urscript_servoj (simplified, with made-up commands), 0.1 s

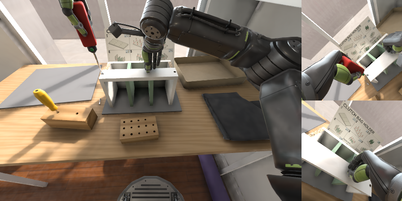R joints 104 16 -79 94 68 -92 72, 511 12 203, 2 1 -100, 100 7 2, 3, tips 16 39 122, 21 56 124, 5 58 124, -13 62 121, -28 64 109. L joints 122 45 -78 89 92 -93 38, 492 207 354, 1 -5 -100, -99 16 -2, 32, tips 29 -24 124, 17 -74 126, 3 -67 125, -12 -60 120, -27 -66 109. Torso joints 286. Base. Head 0 47. Camera 96 1 455, 68 0 -73, 0 -100 0
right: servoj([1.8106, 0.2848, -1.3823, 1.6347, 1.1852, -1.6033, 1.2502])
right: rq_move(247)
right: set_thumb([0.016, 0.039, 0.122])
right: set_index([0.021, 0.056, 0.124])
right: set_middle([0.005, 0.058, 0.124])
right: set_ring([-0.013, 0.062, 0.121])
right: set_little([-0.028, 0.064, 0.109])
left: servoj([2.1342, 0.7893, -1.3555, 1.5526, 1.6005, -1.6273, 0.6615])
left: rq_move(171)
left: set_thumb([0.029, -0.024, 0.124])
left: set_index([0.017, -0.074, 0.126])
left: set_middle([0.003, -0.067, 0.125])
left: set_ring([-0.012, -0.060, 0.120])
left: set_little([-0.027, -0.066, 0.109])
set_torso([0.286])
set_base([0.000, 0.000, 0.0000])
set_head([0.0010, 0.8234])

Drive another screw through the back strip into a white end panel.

right: servoj([1.7929, 0.2825, -1.3994, 1.6364, 1.1831, -1.6018, 1.2514])
right: rq_move(224)
right: set_thumb([0.015, 0.034, 0.124])
right: set_index([0.021, 0.061, 0.125])
right: set_middle([0.004, 0.060, 0.125])
left: servoj([2.1162, 0.7936, -1.3614, 1.5594, 1.6039, -1.6194, 0.6261])
left: rq_move(215)
left: set_thumb([0.022, -0.069, 0.103])
left: set_index([0.020, -0.043, 0.116])
left: set_middle([0.004, -0.056, 0.121])
left: set_ring([-0.013, -0.060, 0.120])
left: set_little([-0.027, -0.065, 0.109])
set_head([-0.0015, 0.8220])
